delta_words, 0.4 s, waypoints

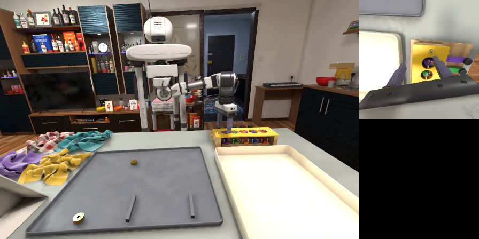R 201 296 715, 0 100 0, -29 0 96, 70. Base. Camera 411, -1 33 95, 100 4 0

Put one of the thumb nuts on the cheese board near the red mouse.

R left 105 down 1 near 27 ccw 25 close 27 B499500500
